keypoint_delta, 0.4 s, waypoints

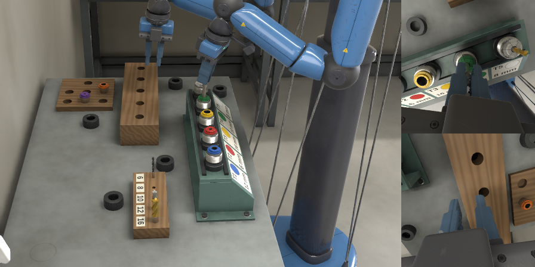R -112 750 1545, -10 99 -4, -100 -10 -2, 22. L 37 725 1397, -22 97 10, 42 0 91, 9. Base. Camera 947, 2 54 84, 100 -4 0

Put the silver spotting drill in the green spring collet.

R500500500 L502517499492499494500499510 B500500500
